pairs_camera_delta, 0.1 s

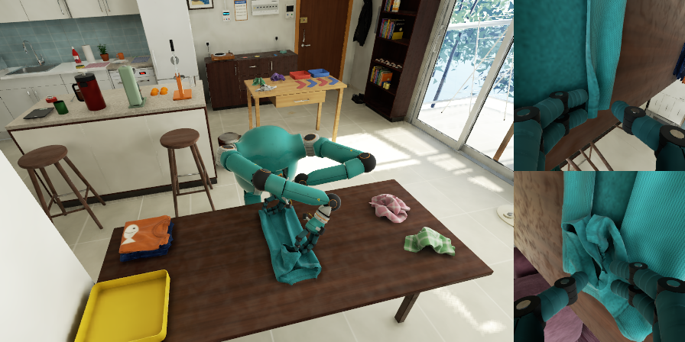R 181 324 1098, -53 84 13, 69 34 64, 22, tips 0 -20 146, 12 19 147, -12 19 147. L 52 194 1326, -69 63 35, -69 -44 -58, 24, tips 0 21 145, 12 -20 146, -12 -20 146. Base. Camera 959, -5 -82 -58

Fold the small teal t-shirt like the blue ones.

R: position x=+6 y=-6 z=+1 grip=+1 thumb thumb_x=+0 thumb_y=+0 thumb_z=+0 index index_x=+0 index_y=+0 index_z=+0 middle middle_x=+0 middle_y=+0 middle_z=+0 | L: position x=+7 y=-4 z=-2 rotation rx=+0.0 ry=+0.6 rz=-0.9 grip=+1 thumb thumb_x=+0 thumb_y=+1 thumb_z=+0 index index_x=+0 index_y=+0 index_z=+0 middle middle_x=+0 middle_y=+0 middle_z=+0 | base forward=+0 left=+0 turn_left=+0.0
